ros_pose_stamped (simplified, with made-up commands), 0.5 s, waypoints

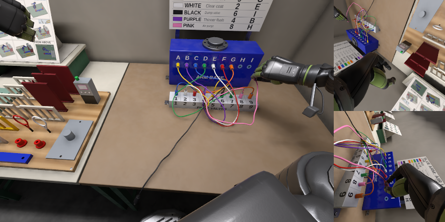R 365 -543 161, 69 -25 -68, 60 73 33, 2, tips 14 33 125, 16 56 126, 7 45 63, -10 43 56, -22 42 51. L 663 137 333, 81 2 -59, 38 75 54, 14, tips 15 -26 124, 15 -68 126, 6 -43 74, -10 -40 66, -21 -39 60. Base. Head -26 49. Camera 91 -37 505, 59 -29 -75, -44 -90 0
right_pose: {position: {x: 0.3653, y: -0.5430, z: 0.1610}, orientation: {x: 0.366, y: 0.841, z: 0.025, w: 0.398}}
right_gripper: {position: 0.0022}
right_thumb: {thumb_x: 0.0142, thumb_y: 0.0333, thumb_z: 0.1248}
right_index: {index_x: 0.0159, index_y: 0.0563, index_z: 0.1260}
right_middle: {middle_x: 0.0068, middle_y: 0.0447, middle_z: 0.0629}
right_ring: {ring_x: -0.0102, ring_y: 0.0427, ring_z: 0.0556}
right_little: {little_x: -0.0220, little_y: 0.0419, little_z: 0.0506}
left_pose: {position: {x: 0.6630, y: 0.1368, z: 0.3332}, orientation: {x: 0.312, y: 0.836, z: 0.166, w: 0.420}}
left_gripper: {position: 0.0143}
left_thumb: {thumb_x: 0.0151, thumb_y: -0.0261, thumb_z: 0.1242}
left_index: {index_x: 0.0152, index_y: -0.0676, index_z: 0.1255}
left_middle: {middle_x: 0.0062, middle_y: -0.0432, middle_z: 0.0740}
left_ring: {ring_x: -0.0095, ring_y: -0.0400, ring_z: 0.0658}
left_little: {little_x: -0.0214, little_y: -0.0388, little_z: 0.0598}
base: {forward: 0.0000, left: 0.0000, turn_left: 0.000}
head: {pan: -0.452, tilt: 0.851}

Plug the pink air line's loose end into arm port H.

right_pose: {position: {x: 0.4367, y: -0.5684, z: 0.1403}, orientation: {x: 0.326, y: 0.837, z: 0.126, w: 0.421}}
right_gripper: {position: 0.0002}
right_thumb: {thumb_x: 0.0159, thumb_y: 0.0486, thumb_z: 0.1204}
right_index: {index_x: 0.0184, index_y: 0.0416, index_z: 0.1204}
right_middle: {middle_x: 0.0068, middle_y: 0.0444, middle_z: 0.0633}
right_ring: {ring_x: -0.0103, ring_y: 0.0430, ring_z: 0.0554}
right_little: {little_x: -0.0215, little_y: 0.0414, little_z: 0.0509}
left_pose: {position: {x: 0.6642, y: 0.1368, z: 0.3326}, orientation: {x: 0.312, y: 0.836, z: 0.167, w: 0.420}}
left_gripper: {position: 0.0140}
left_thumb: {thumb_x: 0.0159, thumb_y: -0.0254, thumb_z: 0.1244}
left_index: {index_x: 0.0151, index_y: -0.0679, index_z: 0.1253}
left_middle: {middle_x: 0.0063, middle_y: -0.0432, middle_z: 0.0741}
left_ring: {ring_x: -0.0096, ring_y: -0.0400, ring_z: 0.0657}
left_little: {little_x: -0.0214, little_y: -0.0388, little_z: 0.0596}
base: {forward: 0.0000, left: 0.0001, turn_left: 0.000}
head: {pan: -0.450, tilt: 0.851}
